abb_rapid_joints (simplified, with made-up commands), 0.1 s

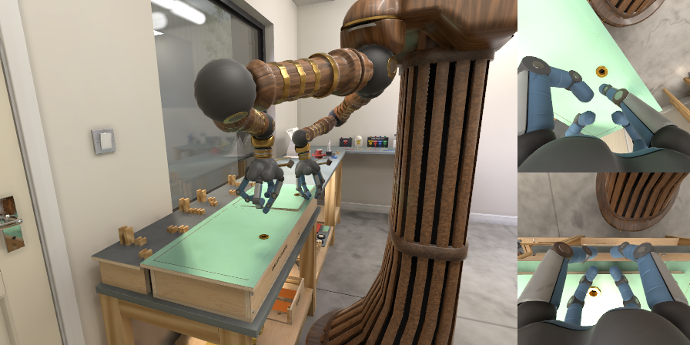R joints 71 73 -124 140 65 -85 30, 321 -243 38, -21 0 -98, 70 70 -15, 40, tips 0 -30 179, 30 0 179, 1 29 179, -30 0 179. L joints 63 85 -114 144 67 -80 88, 400 219 119, 0 -1 -100, -100 -7 0, 15, tips 0 1 179, 34 0 132, 0 -34 132, -34 0 132. Torso joints 399. Base. Camera 79 1082 452, 36 -91 -22, -93 -36 -3
T_ROB_R: MoveAbsJ [71.3,73.5,-124.3,139.8,64.6,-85.3,30.4], v10, fine, tool0;
T_ROB_R: g_MoveTo 39.9;
T_ROB_R: Set_thumb [0.0,-30.0,179.0];
T_ROB_R: Set_index [30.1,0.2,178.9];
T_ROB_R: Set_middle [0.5,29.5,178.6];
T_ROB_R: Set_ring [-29.7,-0.3,178.6];
T_ROB_L: MoveAbsJ [63.0,84.7,-114.0,144.0,67.1,-80.2,88.1], v10, fine, tool0;
T_ROB_L: g_MoveTo 15.2;
T_ROB_L: Set_thumb [0.0,0.5,178.9];
T_ROB_L: Set_index [34.1,-0.2,132.0];
T_ROB_L: Set_middle [0.0,-34.3,132.4];
T_ROB_L: Set_ring [-34.1,-0.1,132.2];
Set_torso [398.8];
Set_base [0.0,0.0,0.0];

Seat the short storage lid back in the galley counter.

T_ROB_R: MoveAbsJ [71.0,73.5,-123.7,139.1,65.1,-85.3,29.9], v40, fine, tool0;
T_ROB_R: g_MoveTo 40.1;
T_ROB_R: Set_thumb [0.0,-30.2,179.2];
T_ROB_R: Set_index [30.5,0.3,179.3];
T_ROB_R: Set_middle [0.2,30.3,179.2];
T_ROB_R: Set_ring [-30.6,-0.4,179.2];
T_ROB_L: MoveAbsJ [63.0,84.7,-114.0,143.9,67.1,-80.2,88.1], v10, fine, tool0;
T_ROB_L: Set_thumb [0.0,0.2,178.7];
T_ROB_L: Set_index [34.6,-0.4,132.3];
T_ROB_L: Set_middle [0.1,-34.4,132.3];
T_ROB_L: Set_ring [-33.7,-0.2,132.9];
Set_base [-0.1,0.0,0.0];
